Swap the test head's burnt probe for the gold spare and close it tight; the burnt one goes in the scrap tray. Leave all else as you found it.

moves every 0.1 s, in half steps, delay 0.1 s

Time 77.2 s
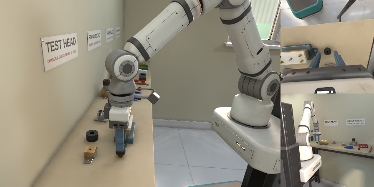C520 R488580364500600500494500400045e559470397

R498532499
R500538500
R502532501
R502518501
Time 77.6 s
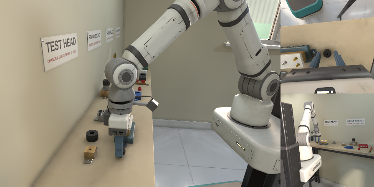C520 R488586364500600500494500400045e556473396

hold
hold
R500498500500500500471
hold
hold
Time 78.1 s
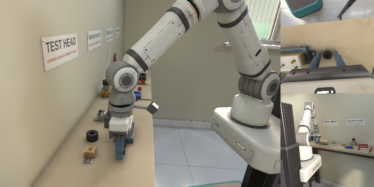C520 R487587364500600500494500400045e556473396

hold
hold
hold
hold
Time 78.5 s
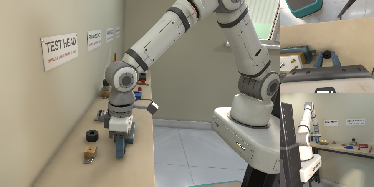C520 R487587364500600500494500400027e556473396

hold
R500476500
R500450500
R500422500
R500414500
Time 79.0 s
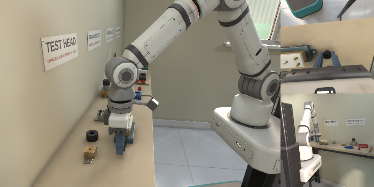C520 R488581364500600500494500400027e559470397

R501422511
R503440527
R504466550
R504484569
